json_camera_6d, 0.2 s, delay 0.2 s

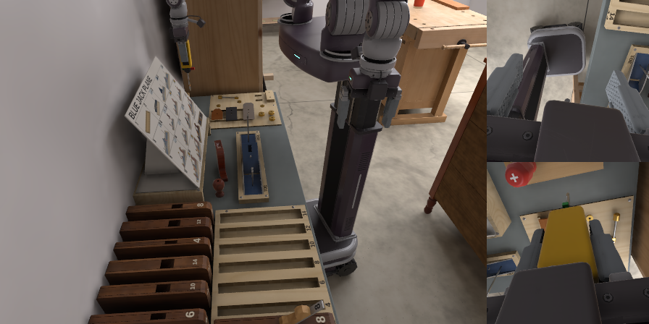R -243 -442 1309, 4 79 62, -4 -62 79, 46. L 283 -96 737, 4 78 63, -100 1 6, 94. Base. Camera 716, -5 -78 -62
{"right": {"position": [-0.243, -0.442, 1.309], "rotation": [-0.998, 0.059, -0.004, -0.039, -0.615, 0.787], "gripper": 0.046}, "left": {"position": [0.283, -0.096, 0.737], "rotation": [-0.036, 0.627, -0.778, -0.998, 0.011, 0.055], "gripper": 0.094}, "base": [0.000, 0.000, 0.000]}

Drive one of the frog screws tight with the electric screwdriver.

{"right": {"position": [-0.169, -0.430, 1.247], "rotation": [-0.998, 0.066, 0.000, -0.041, -0.616, 0.787], "gripper": 0.036}, "left": {"position": [0.283, -0.096, 0.736], "rotation": [-0.036, 0.628, -0.778, -0.999, 0.009, 0.054], "gripper": 0.094}, "base": [0.000, 0.000, 0.000]}
